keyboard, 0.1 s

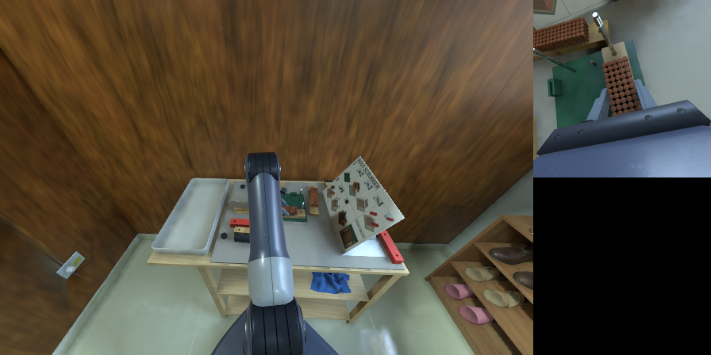R 104 712 642, 62 78 -3, -5 1 -100, 46. Base. Camera 1566, 0 61 79, 100 0 0

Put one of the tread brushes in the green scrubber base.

> z12
